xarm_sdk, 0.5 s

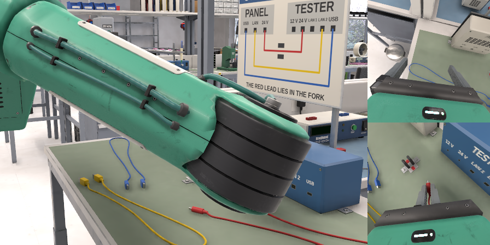R 537 -82 64, 27 55 -79, 89 -45 -1, 11. L 444 480 204, 60 8 -79, 12 -99 -1, 110. Base. Camera 108 -863 368, 38 90 -21, 92 -39 0
right.set_servo_cartesian([536.6, -81.6, 64.1, -179.2, -37.8, 62.6])
right.set_gripper_position(81)
left.set_servo_cartesian([443.8, 480.2, 204.5, -179.6, -37.5, 6.6])
left.set_gripper_position(850)
base.move(0.0, 0.0, 0.0)

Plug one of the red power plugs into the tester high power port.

right.set_servo_cartesian([556.0, -73.3, 65.2, -179.5, -37.8, 40.4])
right.set_gripper_position(0)
left.set_servo_cartesian([443.9, 480.2, 204.4, -179.6, -37.5, 6.6])
